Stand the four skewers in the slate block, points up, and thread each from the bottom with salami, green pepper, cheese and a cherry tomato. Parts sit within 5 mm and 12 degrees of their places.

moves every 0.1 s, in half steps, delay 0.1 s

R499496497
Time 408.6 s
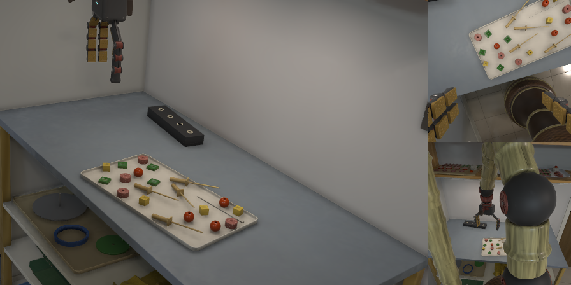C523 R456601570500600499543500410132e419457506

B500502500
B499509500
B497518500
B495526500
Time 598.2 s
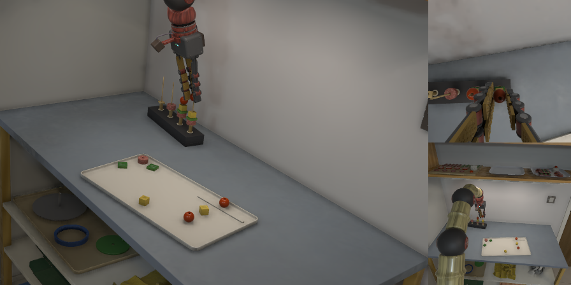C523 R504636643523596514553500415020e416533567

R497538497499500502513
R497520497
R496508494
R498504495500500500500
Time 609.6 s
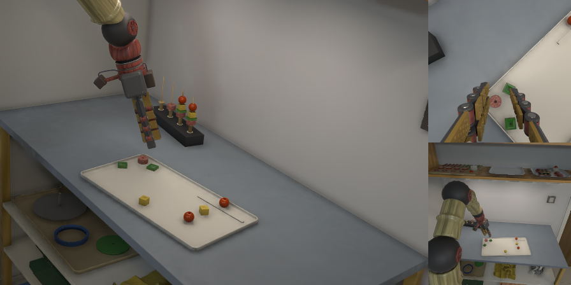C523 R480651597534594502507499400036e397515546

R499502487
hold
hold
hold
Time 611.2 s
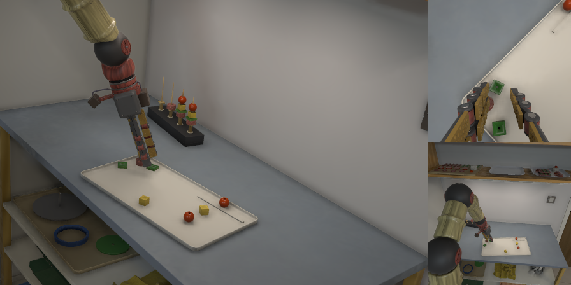C523 R479659590534594502505500400036e399517545

R493502476
R493500480
R497494486497500501500
R499486493499500504500
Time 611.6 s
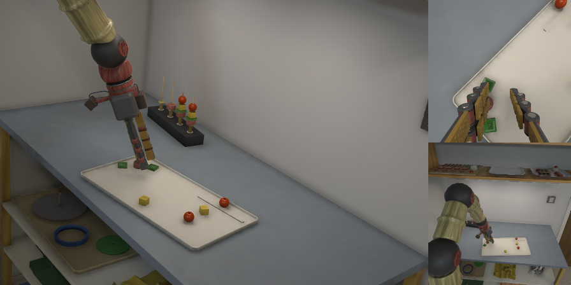C523 R478659587534594502505500400036e398516543

R497476501500500504500
R494468509500500506500
R489474522499500508500
R486482529499500508500
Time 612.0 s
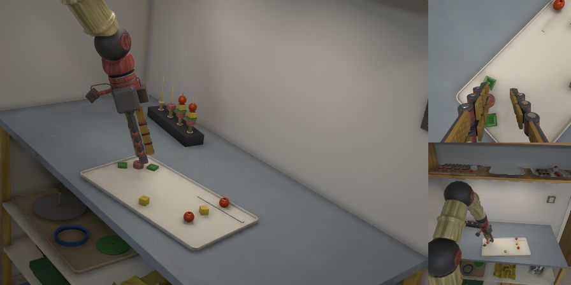C523 R477654589529596501505500400036e397514543

R488492525500500506500
R493492519500500504500
hold
hold
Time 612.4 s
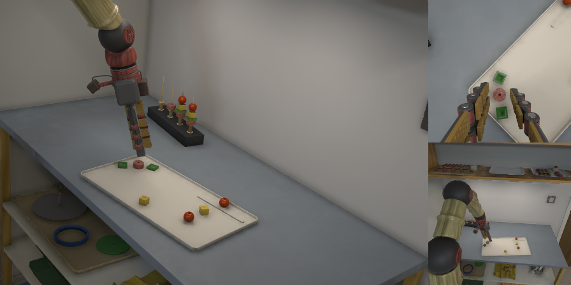C523 R475653594526597501505499400036e398514545

hold
R497504497
R496514499
R496528499
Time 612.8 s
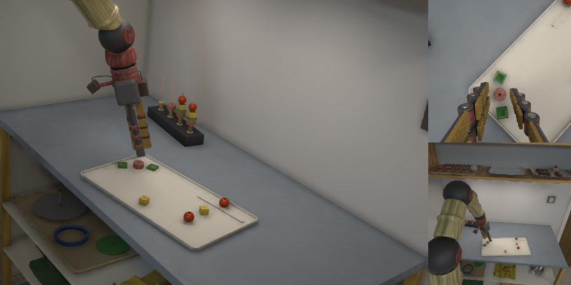C523 R475655593526597501505500400036e398514545

R497536497
R497532497
R499518497
R499506497
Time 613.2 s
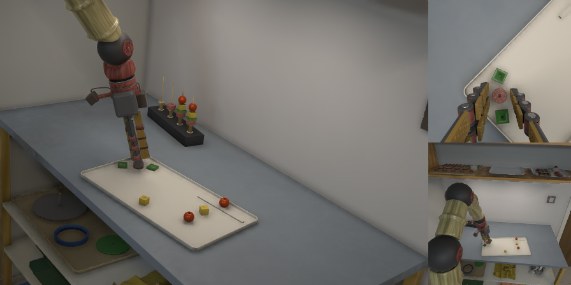C523 R475661593526597501505500400036e401518547

hold
hold
R501496498502500501477
hold
R499498497500500500500
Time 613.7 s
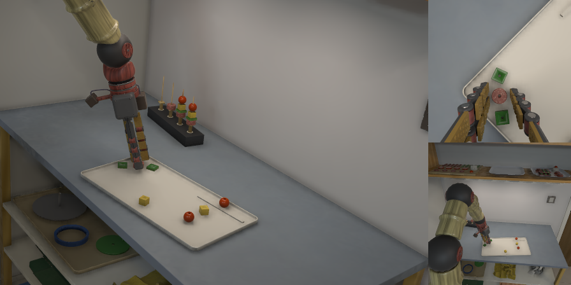C523 R475662593526597501505500400036e401518547

hold
R498496499
hold
hold
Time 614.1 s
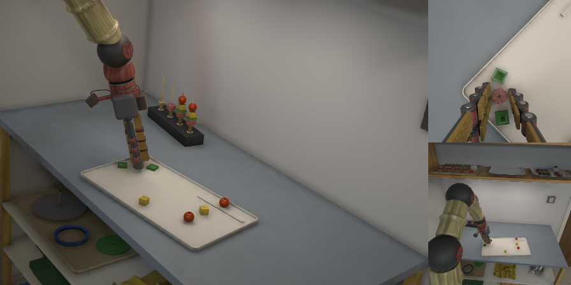C523 R475662593526597501505500400026e401518547

hold
hold
hold
hold
